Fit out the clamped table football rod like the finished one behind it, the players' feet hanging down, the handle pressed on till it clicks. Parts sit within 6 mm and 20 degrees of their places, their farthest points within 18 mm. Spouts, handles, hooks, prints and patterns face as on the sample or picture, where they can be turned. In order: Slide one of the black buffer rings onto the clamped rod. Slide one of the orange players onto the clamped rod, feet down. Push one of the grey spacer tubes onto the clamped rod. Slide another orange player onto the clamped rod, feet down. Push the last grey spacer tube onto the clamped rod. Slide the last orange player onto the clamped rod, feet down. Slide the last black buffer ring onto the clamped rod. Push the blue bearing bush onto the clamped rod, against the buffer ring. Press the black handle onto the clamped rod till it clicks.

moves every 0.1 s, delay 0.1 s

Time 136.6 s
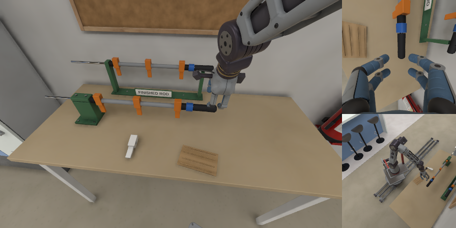C544 R539579355506591542509458590042t519472646i518529646m482529646r482471646e546471250 E530544

done
